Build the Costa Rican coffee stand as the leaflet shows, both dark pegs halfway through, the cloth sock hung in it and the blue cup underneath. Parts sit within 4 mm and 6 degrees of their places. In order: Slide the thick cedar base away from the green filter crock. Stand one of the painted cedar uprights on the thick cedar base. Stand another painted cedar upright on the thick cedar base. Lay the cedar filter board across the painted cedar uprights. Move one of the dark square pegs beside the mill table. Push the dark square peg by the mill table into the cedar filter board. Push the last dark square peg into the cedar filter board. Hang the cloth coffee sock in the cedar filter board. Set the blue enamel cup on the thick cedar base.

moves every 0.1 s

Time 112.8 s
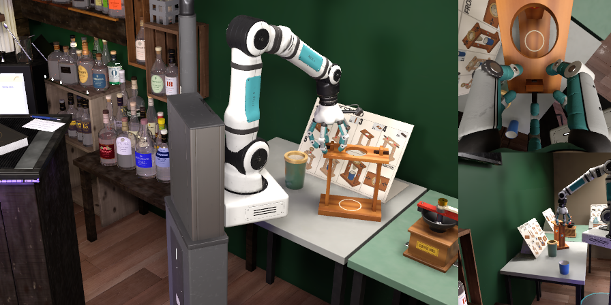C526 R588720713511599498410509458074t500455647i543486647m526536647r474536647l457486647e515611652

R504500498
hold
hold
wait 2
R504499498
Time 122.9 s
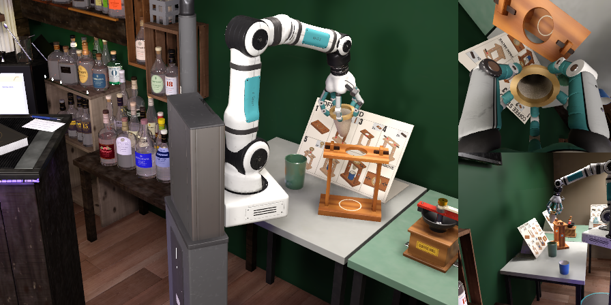C526 R598695728517597516419504559083t500452646i546485646m529540646r471540646l454485647e514611652

R524480461497528508500
R521484462494527510500
R517490465493525512500
R512502474494519510500
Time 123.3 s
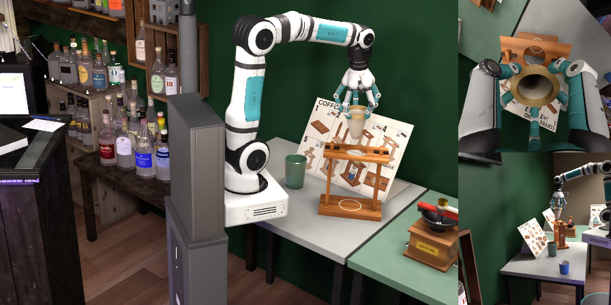C526 R608688711505600503452500588083t500452646i546485646m529540646r471540646l454485647e518611655

R507511483496512508500
R502509492497506504500
R500503497
hold
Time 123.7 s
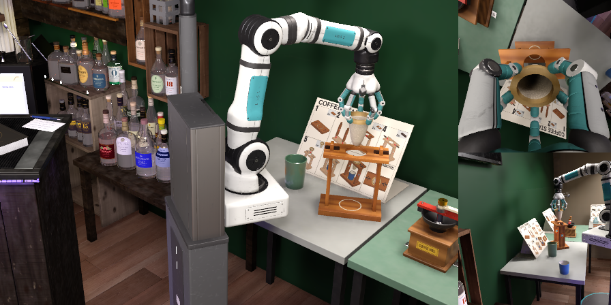C526 R609692708500600500459501591083t500452646i546485646m529540646r471540646l454485647e522612657

hold
hold
hold
R501514499
R501529499501499501500
